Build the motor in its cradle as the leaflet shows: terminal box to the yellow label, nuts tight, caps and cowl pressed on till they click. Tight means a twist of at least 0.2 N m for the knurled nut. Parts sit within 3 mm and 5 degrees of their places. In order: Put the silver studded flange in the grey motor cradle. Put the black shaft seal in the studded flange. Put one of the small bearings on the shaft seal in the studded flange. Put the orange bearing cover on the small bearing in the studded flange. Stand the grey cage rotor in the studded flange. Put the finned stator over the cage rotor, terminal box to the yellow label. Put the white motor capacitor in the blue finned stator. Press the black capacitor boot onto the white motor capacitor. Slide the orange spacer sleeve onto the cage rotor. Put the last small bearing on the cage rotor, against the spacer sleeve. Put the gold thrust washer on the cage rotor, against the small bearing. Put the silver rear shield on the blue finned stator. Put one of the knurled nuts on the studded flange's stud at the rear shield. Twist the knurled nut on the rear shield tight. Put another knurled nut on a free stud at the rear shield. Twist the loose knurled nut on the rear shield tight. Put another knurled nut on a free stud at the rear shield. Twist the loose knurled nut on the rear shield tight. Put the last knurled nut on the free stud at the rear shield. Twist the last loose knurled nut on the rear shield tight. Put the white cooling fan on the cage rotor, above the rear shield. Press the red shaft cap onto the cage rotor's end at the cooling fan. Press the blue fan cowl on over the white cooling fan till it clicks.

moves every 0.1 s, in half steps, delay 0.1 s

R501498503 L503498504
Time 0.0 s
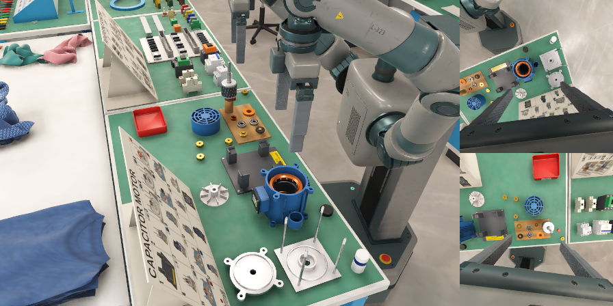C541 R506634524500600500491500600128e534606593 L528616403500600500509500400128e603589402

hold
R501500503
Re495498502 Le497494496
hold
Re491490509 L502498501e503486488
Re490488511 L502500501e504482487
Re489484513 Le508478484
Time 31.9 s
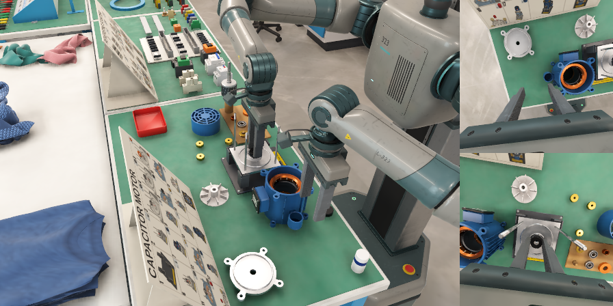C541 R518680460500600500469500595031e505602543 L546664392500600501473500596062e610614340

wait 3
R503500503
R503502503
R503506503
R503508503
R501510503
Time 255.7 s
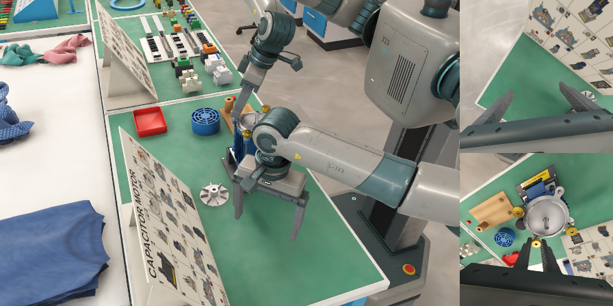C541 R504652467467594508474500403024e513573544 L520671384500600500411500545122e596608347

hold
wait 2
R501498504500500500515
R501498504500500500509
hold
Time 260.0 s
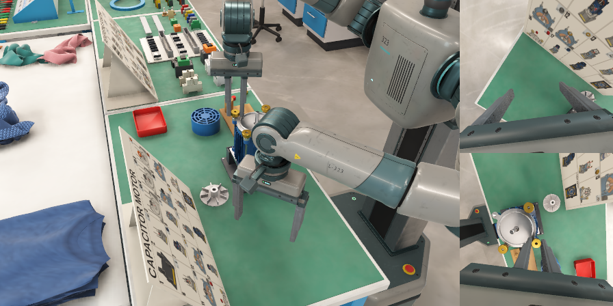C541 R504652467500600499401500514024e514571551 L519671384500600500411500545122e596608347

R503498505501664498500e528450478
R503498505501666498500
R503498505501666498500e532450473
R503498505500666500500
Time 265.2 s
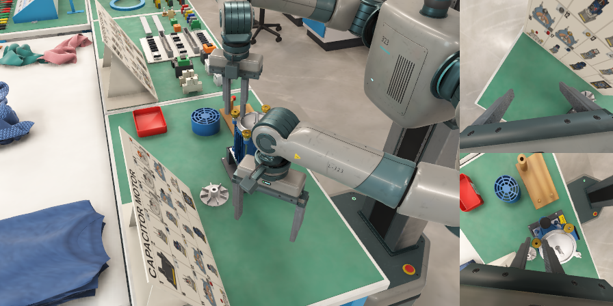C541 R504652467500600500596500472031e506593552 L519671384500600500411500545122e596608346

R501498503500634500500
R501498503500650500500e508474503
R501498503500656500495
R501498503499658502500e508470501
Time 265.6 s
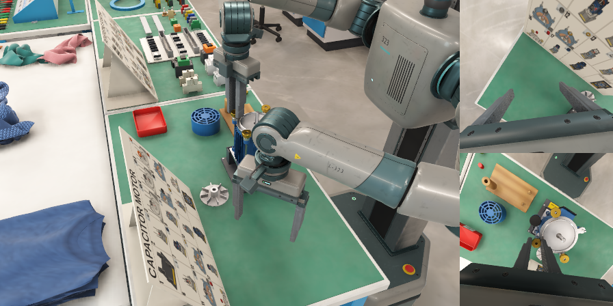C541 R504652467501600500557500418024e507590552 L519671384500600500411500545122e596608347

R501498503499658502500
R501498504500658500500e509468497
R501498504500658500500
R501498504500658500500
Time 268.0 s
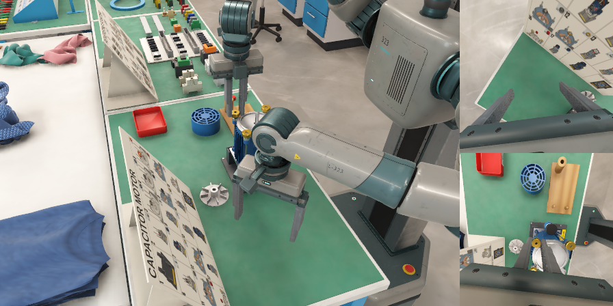C541 R504652467500600500598500522024e529550542 L519671384500600500411500545122e596608347

hold
hold
hold
R503496503500450500514
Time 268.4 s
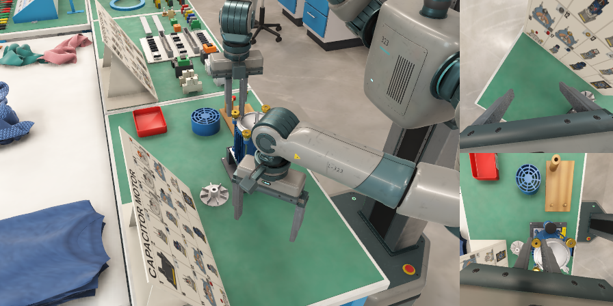C541 R504652467500600500599500517024e529549541 L519671384500600500411500545122e596608347

R503496503500400500508e453556528
R501498503500360500500
R497500503500344500500
R497500503500338500500e452570524
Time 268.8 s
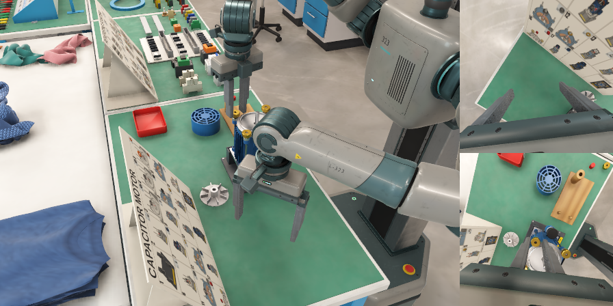C541 R504652467500600500578500562032e525554545 L520670384499600500411499545122e596608347

R499498502500334500500
R503498503500334500500e465558516
R503498503500334500500
R501500504500334500500e472552509
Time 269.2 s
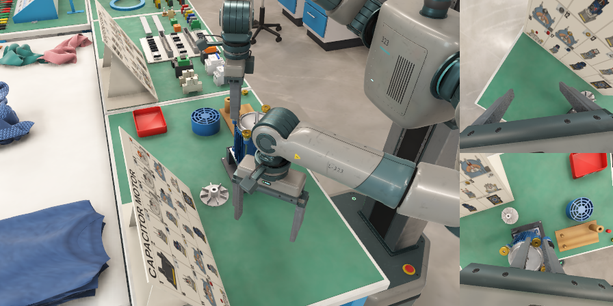C541 R504652467500600500501500600032e518564549 L519671384500600500411500545122e596608347

R501500503499334502500
R501500503499334502500
R501498503499334502500e477550505
R501498503500336500500
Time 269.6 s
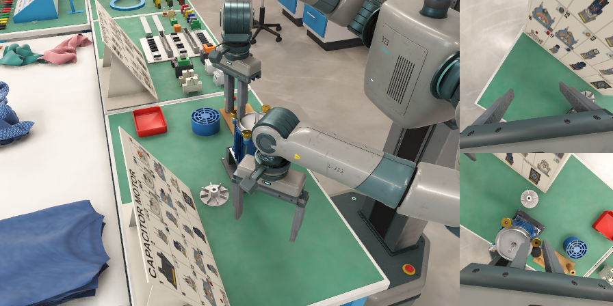C541 R504652467500600500422500563032e514572551 L519671384500600500411500545122e596608347

R501498503500340500500e484540499
R501498503500342500500
R501498503499342502500
R501498503499342502500e485540499
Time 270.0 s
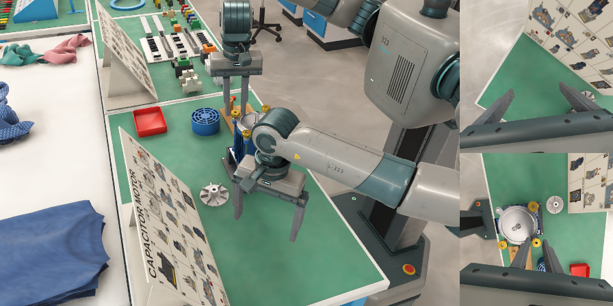C541 R504652467501600500402500481032e511578552 L519671384500600500411500545122e596608347

R501500503499342502500
R501498503500342500500e489534496
R501500503500342500500
R501498503500344500500e495518496
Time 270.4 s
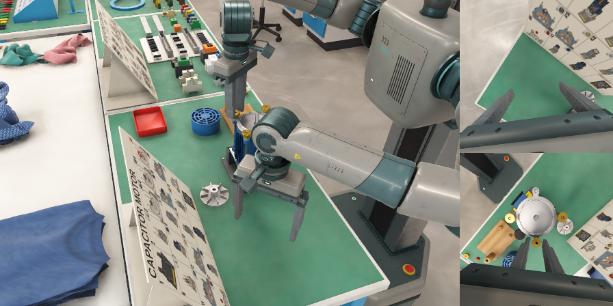C541 R504652467500600500450500414032e509584553 L519671384500600500411500545122e596608347

R501500503499348502500
R501498503499350502500e495518496
R503498503499348502500
R501498503500346500500e493526496
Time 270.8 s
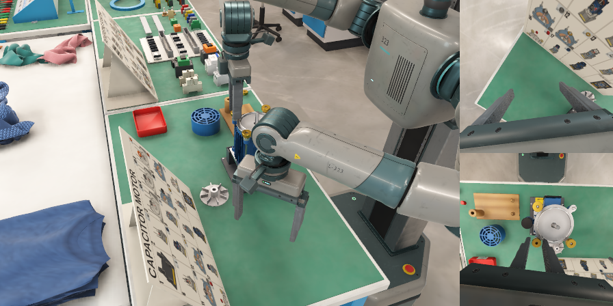C541 R504652467500600500529500404032e508588552 L519671384500600500411500545122e596608347

R501498503500344500500
R501498503500354500500
R501498503500394500500
R501500503500438500500
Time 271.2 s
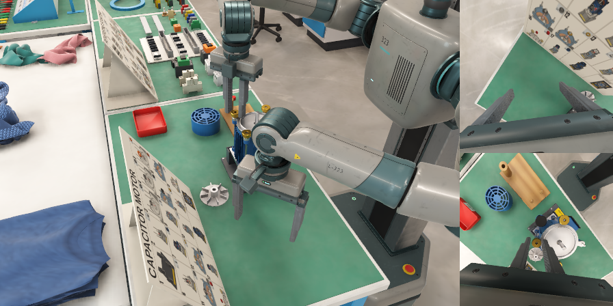C541 R504652467500600500590500456032e507592552 L519671384500600500411500545122e596608347

R501498503
hold
hold
hold
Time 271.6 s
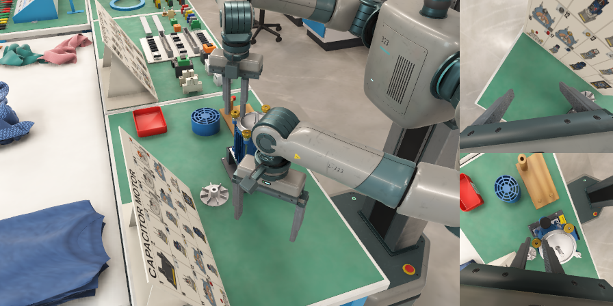C541 R504652467500600500596500473032e506593552 L519671384500600500411500545122e596608347

R501498503500548500488e503488499
R501498503500596500500
R501498503500636500500e506474500
R501498503500650500500
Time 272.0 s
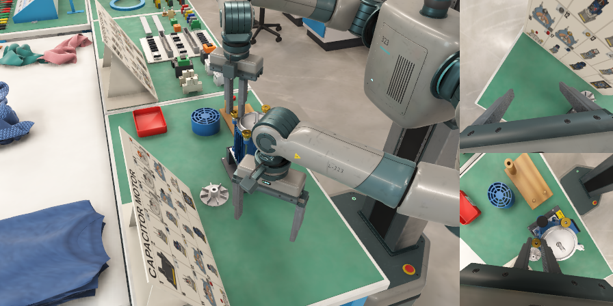C541 R504652467500600500585500447024e507592552 L519670384500600500411500545122e596608347

R501498503500656500495e508472501
R501498503500658500500
R501498503500658500500e509470499
R501498503500658500500
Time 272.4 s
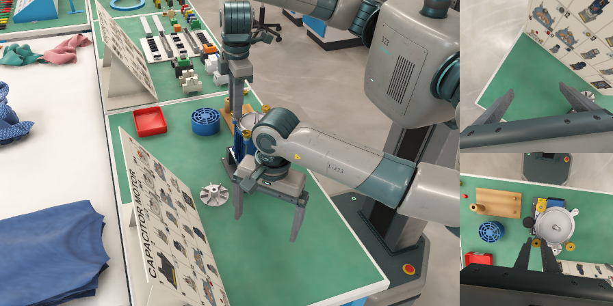C541 R504652467500600500518500402024e508588552 L519671384500600500411500545122e596608347

R501498504500658500500e509468497
R501498504500658500500
R501498504500658500500e512464496
R501498504502658501500
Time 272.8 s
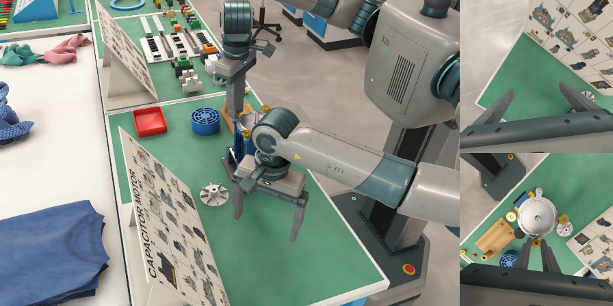C541 R504652467500600499438500422024e509583553 L519671384500600500411500545122e596608347

R501498504502660501500e516462491
R501498504502662501500
R501498504500664500500e518458489
R503498505500666500500
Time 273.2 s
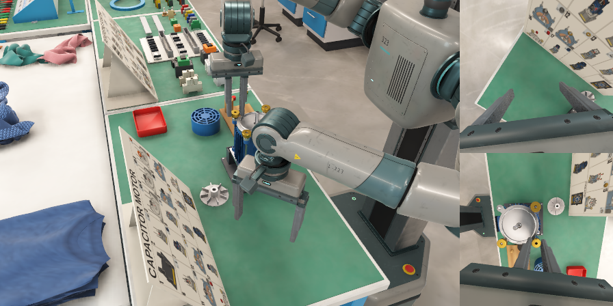C541 R504652467500600500400500496024e512577552 L519671384500600500411500545122e596608347

R503498505500666500500e521456488
R503498505501666498500
R503498505501666498500e525454483
R503498505501666498500
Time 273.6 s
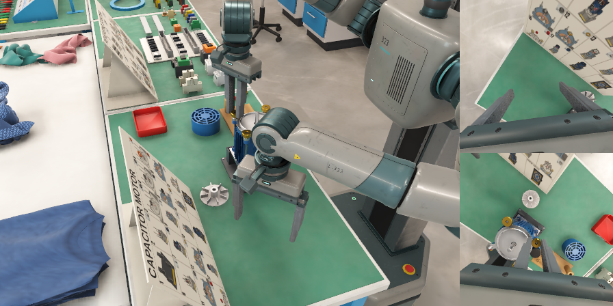C541 R504652467500600499435500576024e515570551 L519671384500600500411500545122e596608347

R503498505501668498500e528450478
R503498505500668500500
R503498503500666500500e535448472
R503498503500666500500
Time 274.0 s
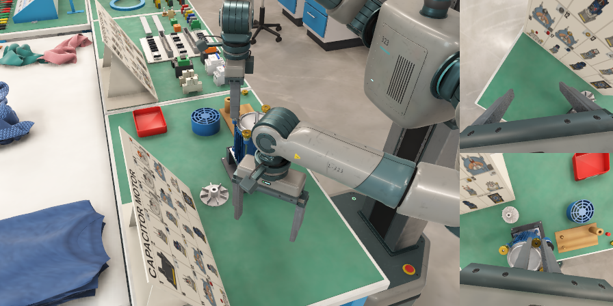C541 R504652467500600500519500598024e519562548 L519671384500600500411500545122e596608347

R503498503500666500500e542446463
R503498503501666498500
R503496503500644500500
R503496503500598500500
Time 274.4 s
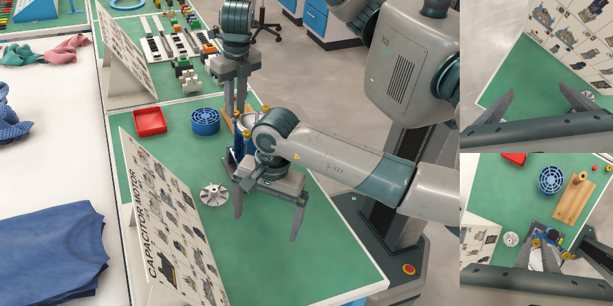C541 R504652467500600499588500547024e526553544 L519671384500600500411500545122e596608347

hold
hold
hold
hold
